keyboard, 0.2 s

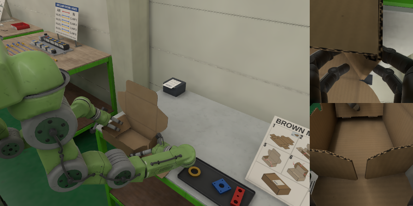R -41 787 813, -67 42 61, 67 0 74, 126, tips 18 -91 135, 18 90 136, -18 92 135, -18 -91 136. L -207 759 963, 49 75 45, -75 9 65, 45, tips 19 27 147, 18 -34 147, -18 -27 147, -18 27 147. Base. Camera 1614, 0 54 84, 100 0 0

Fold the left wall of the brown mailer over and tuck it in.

R> index 0 2 -1 L> d2 f9 w2 k5 j3 x6 index 0 3 -1 middle 0 0 1 ring 0 0 1
